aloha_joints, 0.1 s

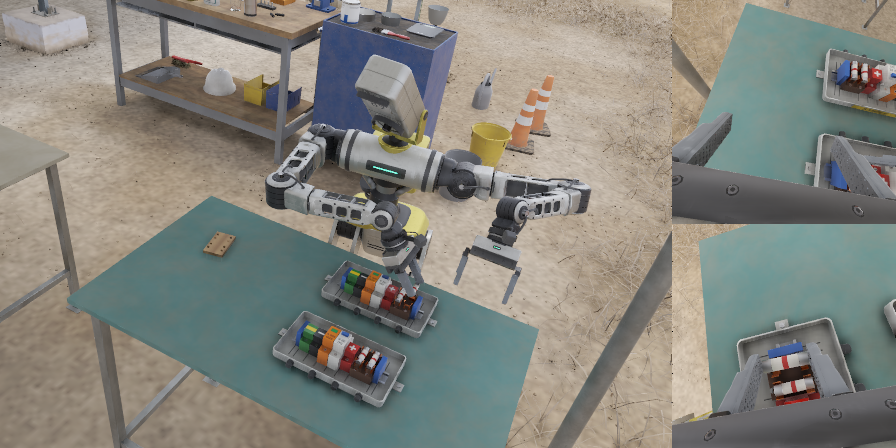R joints 87 4 -85 95 -99 61 12, 386 180 101, 9 57 -82, 98 -17 -1, 50. L joints 9 97 7 127 84 -64 -146, 431 338 186, 64 -9 -77, -14 -99 0, 110. Torso joints 354. Base. Camera 1557 237 1067, -79 -20 -58, -32 94 12
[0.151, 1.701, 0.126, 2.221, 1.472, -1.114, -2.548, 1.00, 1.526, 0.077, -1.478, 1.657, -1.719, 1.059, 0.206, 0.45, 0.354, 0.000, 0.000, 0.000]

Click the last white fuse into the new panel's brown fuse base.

[0.151, 1.701, 0.126, 2.221, 1.473, -1.114, -2.548, 1.00, 1.494, 0.079, -1.499, 1.646, -1.726, 1.036, 0.158, 0.36, 0.354, 0.000, 0.000, 0.000]
